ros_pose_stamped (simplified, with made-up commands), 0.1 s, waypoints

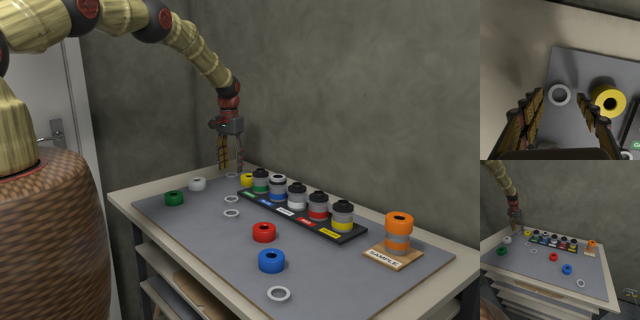R 775 313 905, 1 0 -100, 21 -98 0, 60. Base. Camera -14 -751 1360, 58 75 -31, 78 -62 -3
pose: {position: {x: 0.7755, y: 0.3126, z: 0.9051}, orientation: {x: 0.995, y: 0.103, z: 0.003, w: 0.002}}
gripper: {position: 0.0600}
base: {forward: 0.0000, left: 0.0000, turn_left: 0.000}

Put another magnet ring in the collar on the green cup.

pose: {position: {x: 0.7758, y: 0.3136, z: 0.8927}, orientation: {x: 0.994, y: 0.106, z: 0.003, w: -0.001}}
base: {forward: 0.0003, left: 0.0005, turn_left: 0.000}
